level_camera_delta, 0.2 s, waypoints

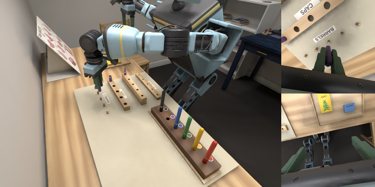R -73 290 1035, 0 100 0, -47 0 88, 110. L -183 432 590, -1 100 1, -33 0 -94, 13. Base. Camera 534, 1 63 78, 100 -2 0

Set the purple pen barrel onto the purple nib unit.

R500500500 L510473517500478499487 B500500500
